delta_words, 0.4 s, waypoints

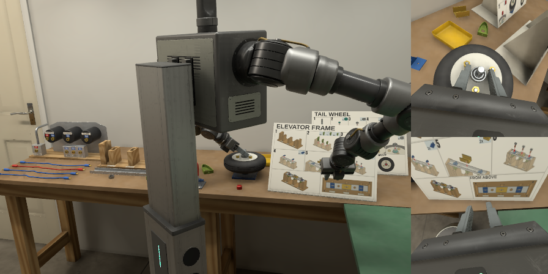R 452 528 1257, 8 71 70, 99 0 -11, 30. L 157 532 1598, 74 65 20, 27 0 -96, 39. Base. Camera 1444, -1 27 96, 100 5 0

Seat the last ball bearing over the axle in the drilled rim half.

R down 1 L left 1 up 5 tipaway 0 close 1 B500500500
